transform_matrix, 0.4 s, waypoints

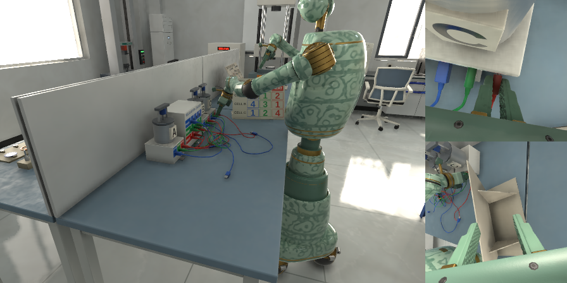R 351 -458 314, 35 55 -75, 26 -83 -49, 50. L 550 -86 53, 40 0 -92, 1 -100 0, 12. Base. Camera 131 1314 499, 28 -87 -40, -95 -31 1
right matrix: 0.899 0.257 0.354 0.351 0.020 -0.832 0.554 -0.458 0.437 -0.491 -0.754 0.314; gripper: 0.050
left matrix: 0.915 0.008 0.402 0.550 0.007 -1.000 0.003 -0.086 0.402 0.001 -0.916 0.053; gripper: 0.012
base: 0.000 0.000 0.000

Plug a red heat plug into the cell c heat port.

right matrix: 0.900 0.256 0.352 0.353 0.020 -0.832 0.554 -0.459 0.435 -0.492 -0.754 0.314
left matrix: 0.911 0.006 0.413 0.560 0.007 -1.000 0.000 -0.086 0.413 0.002 -0.911 0.053; gripper: 0.000
